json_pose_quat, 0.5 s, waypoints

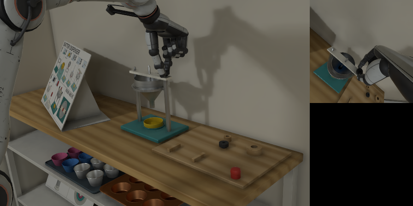R 631 438 233, 1 0 -100, 86 51 1, 8, tips 14 45 177, 28 87 178, 9 63 99, -14 59 89, -30 57 80. Camera 171 -675 539, 33 88 -33, 92 -37 -8
{"arm": {"position": [0.631, 0.438, 0.233], "rotation": [0.005, 0.494, 0.870, 0.003], "gripper": 0.008, "thumb": [0.014, 0.045, 0.177], "index": [0.028, 0.087, 0.178], "middle": [0.009, 0.063, 0.099], "ring": [-0.014, 0.059, 0.089], "little": [-0.030, 0.057, 0.080]}}

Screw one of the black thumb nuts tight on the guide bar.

{"arm": {"position": [0.631, 0.438, 0.234], "rotation": [0.004, 0.494, 0.869, 0.002], "gripper": 0.019, "thumb": [0.020, 0.038, 0.177], "index": [0.023, 0.094, 0.178], "little": [-0.030, 0.058, 0.080]}}
